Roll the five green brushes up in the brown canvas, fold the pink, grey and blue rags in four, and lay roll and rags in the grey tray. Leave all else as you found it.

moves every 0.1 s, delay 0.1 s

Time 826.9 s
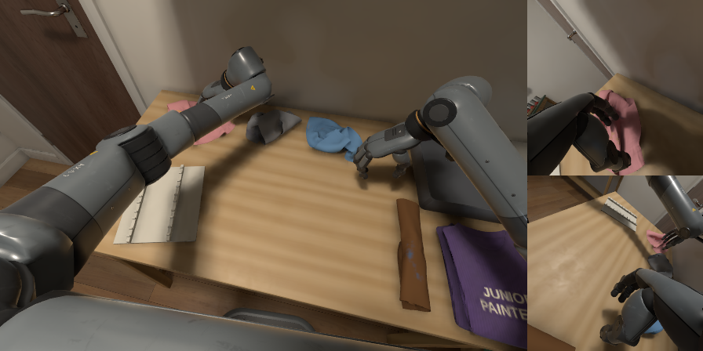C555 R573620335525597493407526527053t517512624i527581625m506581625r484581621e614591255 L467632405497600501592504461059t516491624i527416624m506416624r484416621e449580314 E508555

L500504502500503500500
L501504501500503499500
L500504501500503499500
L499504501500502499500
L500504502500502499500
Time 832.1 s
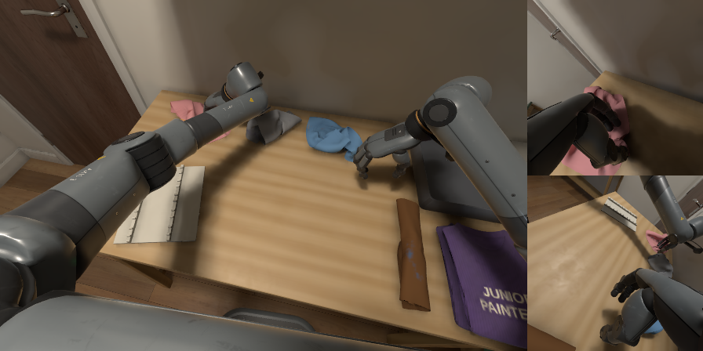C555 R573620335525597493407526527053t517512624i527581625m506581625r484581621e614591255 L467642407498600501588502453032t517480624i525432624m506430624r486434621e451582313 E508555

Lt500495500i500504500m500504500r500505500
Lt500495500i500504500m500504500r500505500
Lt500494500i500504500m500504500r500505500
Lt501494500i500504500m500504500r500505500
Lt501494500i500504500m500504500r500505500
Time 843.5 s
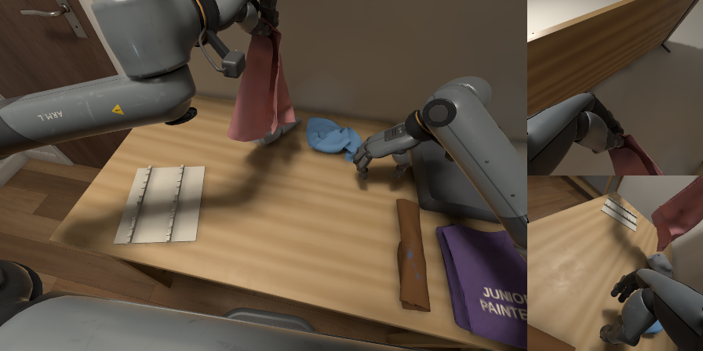C555 R573620335525597493407526527053t517512624i527581625m506581625r484581621e614591255 L504547357539571559462571441000t515463625i524449625m506448625r487452621e392557293 E508555

hold
hold
hold
hold
hold
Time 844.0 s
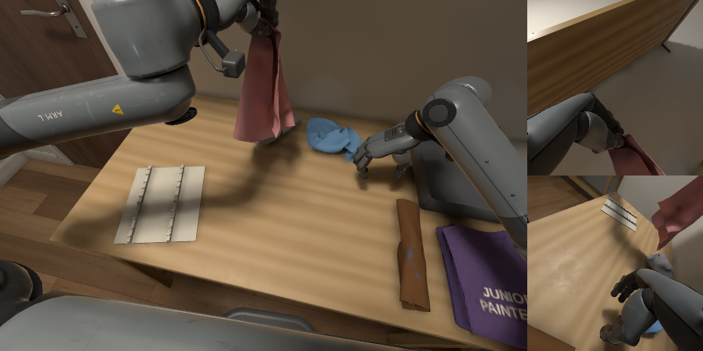C555 R573620335525597493407526527053t517512624i527581625m506581625r484581621e614591255 L504547357539571559462571440000t515463625i524449625m506448625r487452621e392557293 E508555

hold
hold
hold
hold
hold
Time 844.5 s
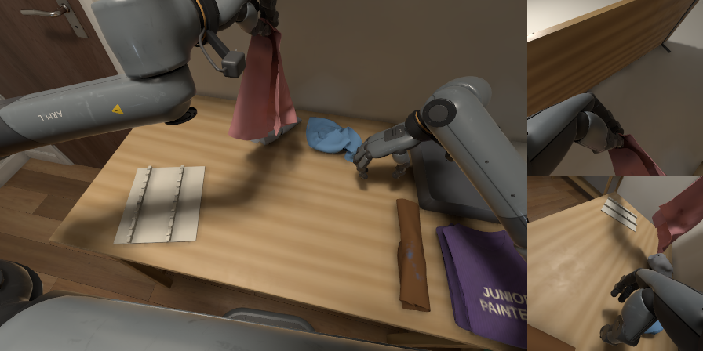C555 R573620335525597493407526527053t517512624i527581625m506581625r484581621e614591255 L504547357539571559462571440000t515463625i524449625m506448625r487452621e392557293 E508555

hold
hold
hold
hold
hold
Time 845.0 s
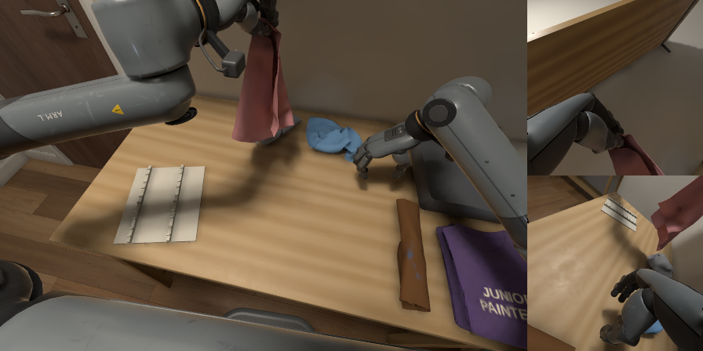C555 R573620335525597493407526527053t517512624i527581625m506581625r484581621e614591255 L504547357539571559462571440000t515463625i524449625m506448625r487452621e392557293 E508555

hold
hold
hold
hold
hold
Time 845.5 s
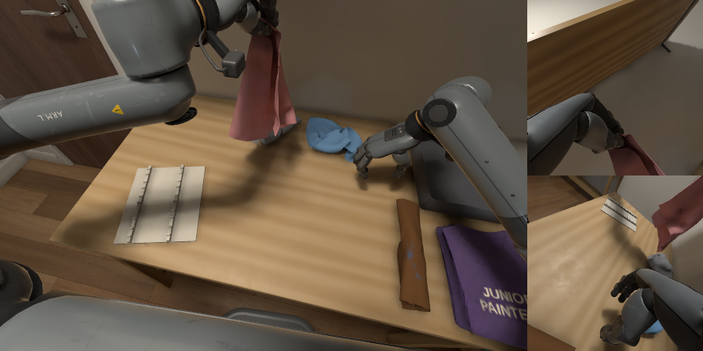C555 R573620335525597493407526527053t517512624i527581625m506581625r484581621e614591255 L504547357539571559462571440000t515463625i524449625m506448625r487452621e392557293 E508555

hold
hold
hold
hold
hold
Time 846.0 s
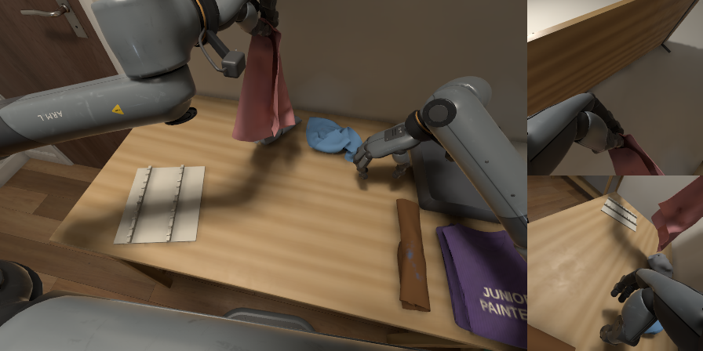C555 R573620335525597493407526527053t517512624i527581625m506581625r484581621e614591255 L504547357539571559462571440000t515463625i524449625m506448625r487452621e392557293 E508555

hold
hold
hold
hold
hold
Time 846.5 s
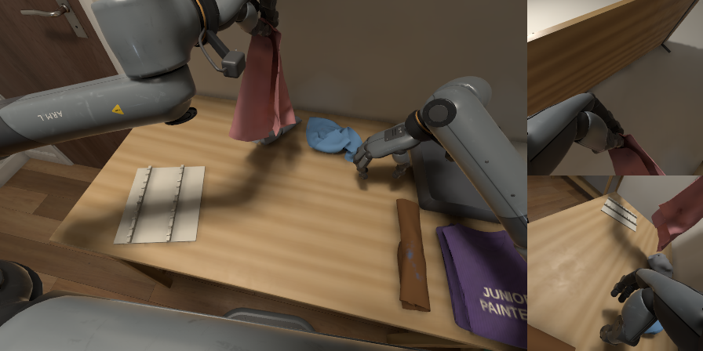C555 R573620335525597493407526527053t517512624i527581625m506581625r484581621e614591255 L504547357539571559462571440000t515463625i524449625m506448625r487452621e392557293 E508555

hold
hold
hold
hold
hold
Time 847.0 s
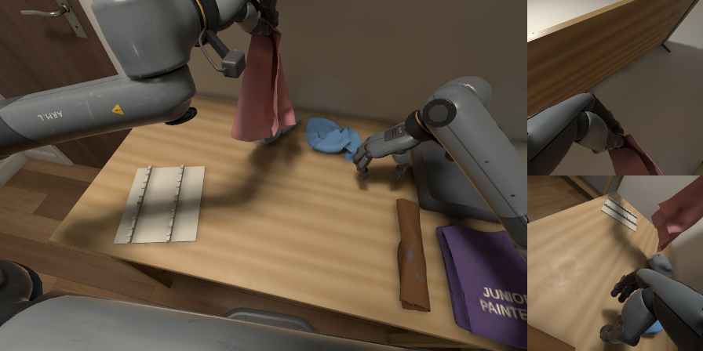C555 R573620335525597493407526527053t517512624i527581625m506581625r484581621e614591255 L504547357539571559462571440000t515463625i524449625m506448625r487452621e392557293 E508555

hold
hold
hold
hold
hold
